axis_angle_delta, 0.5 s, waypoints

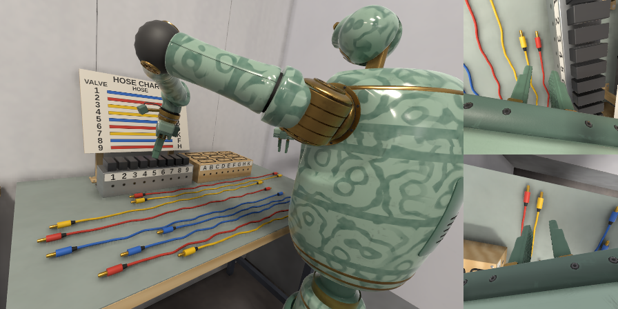R 538 -402 165, 4 -20 -98, -91 -41 5, 27. L 557 311 173, 20 16 -97, 91 -39 12, 27. Base. Camera -158 632 378, 71 -67 -23, -65 -74 15

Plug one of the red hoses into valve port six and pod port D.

right position: 4.2 -3.6 -11.3; rotation: -0.13 -0.16 -0.98 23.7
left position: 2.7 3.5 -11.9; rotation: 0.02 -0.24 0.97 23.9
base: 0.0 0.0 0.0
